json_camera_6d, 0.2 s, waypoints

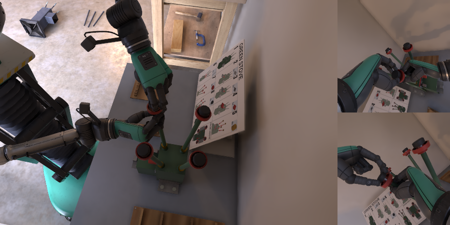R -22 -2 622, 76 -55 35, 64 57 -51, 0, tips 16 46 122, 25 52 126, 5 42 118, -10 43 56, -22 42 51. L -40 -30 570, 10 62 78, -51 -64 58, 20, tips 16 -30 124, 24 -66 125, 6 -64 125, -10 -42 56, -22 -41 51. Base. Camera 883, 2 -49 -87
{"right": {"position": [-0.022, -0.002, 0.622], "rotation": [-0.079, -0.610, -0.788, 0.641, 0.574, -0.509], "gripper": 0.000, "thumb": [0.016, 0.046, 0.122], "index": [0.025, 0.052, 0.126], "middle": [0.005, 0.042, 0.118], "ring": [-0.010, 0.043, 0.056], "little": [-0.022, 0.042, 0.051]}, "left": {"position": [-0.040, -0.030, 0.570], "rotation": [-0.855, 0.455, -0.247, -0.507, -0.639, 0.578], "gripper": 0.020, "thumb": [0.016, -0.030, 0.124], "index": [0.024, -0.066, 0.125], "middle": [0.006, -0.064, 0.125], "ring": [-0.010, -0.042, 0.056], "little": [-0.022, -0.041, 0.051]}, "base": [0.000, 0.000, 0.000]}

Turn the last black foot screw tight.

{"right": {"position": [-0.028, 0.004, 0.618], "rotation": [-0.084, -0.614, -0.785, 0.636, 0.573, -0.516], "gripper": 0.000, "thumb": [0.021, 0.079, 0.100], "index": [0.016, 0.027, 0.114], "middle": [0.005, 0.036, 0.114], "ring": [-0.010, 0.044, 0.055], "little": [-0.021, 0.042, 0.051]}, "left": {"position": [-0.042, -0.029, 0.569], "rotation": [-0.854, 0.457, -0.247, -0.509, -0.639, 0.577], "gripper": 0.005, "thumb": [0.016, -0.059, 0.112], "index": [0.021, -0.050, 0.120], "middle": [0.005, -0.051, 0.119], "ring": [-0.011, -0.043, 0.056], "little": [-0.021, -0.041, 0.051]}, "base": [0.000, 0.000, 0.000]}
